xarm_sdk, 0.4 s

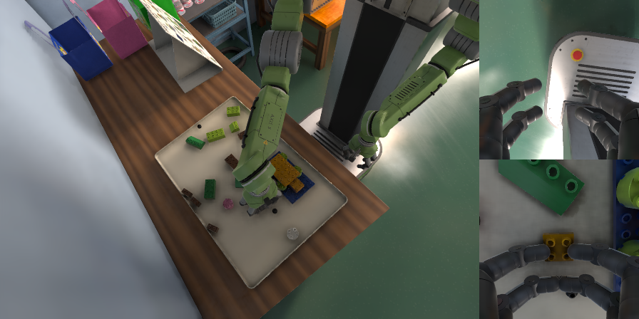R 549 134 768, 0 0 -100, -99 15 0, 17, tips 18 -16 130, 18 17 130, -18 6 127, -18 -7 127. L 125 193 559, 0 0 -100, 11 -99 0, 40, tips 18 28 146, 18 -28 146, -18 -28 146, -18 28 146. Base. Camera 640 332 1516, -15 -43 -89, -77 62 -17
right.set_servo_cartesian([548.6, 134.3, 767.5, -179.9, 0.0, -98.4])
right.set_gripper_position(113)
right.move_thumb(18.2, -16.2, 130.3)
right.move_index(18.4, 16.5, 130.2)
right.move_middle(-18.4, 6.1, 126.6)
right.move_ring(-18.4, -6.7, 126.8)
left.set_servo_cartesian([124.7, 192.6, 559.1, 179.9, 0.1, 6.3])
left.set_gripper_position(267)
left.move_thumb(18.4, 27.9, 146.2)
left.move_index(18.4, -27.7, 146.4)
left.move_middle(-18.4, -27.7, 146.4)
left.move_ring(-18.4, 27.7, 146.4)
base.move(0.0, 0.0, 0.0)

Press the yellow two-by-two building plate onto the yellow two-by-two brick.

right.set_servo_cartesian([548.8, 134.9, 799.1, -179.9, 0.0, -98.3])
right.set_gripper_position(10)
right.move_thumb(18.3, -9.2, 126.9)
right.move_index(18.4, 4.4, 125.0)
right.move_middle(-18.4, 2.4, 125.2)
right.move_ring(-18.4, -3.2, 125.0)
left.set_servo_cartesian([124.7, 192.7, 559.1, 179.9, 0.1, 6.3])
left.set_gripper_position(270)
left.move_thumb(18.4, 28.2, 146.2)
left.move_index(18.4, -28.2, 146.4)
left.move_middle(-18.4, -28.2, 146.4)
left.move_ring(-18.4, 28.2, 146.4)
base.move(0.1, 0.1, 0.0)
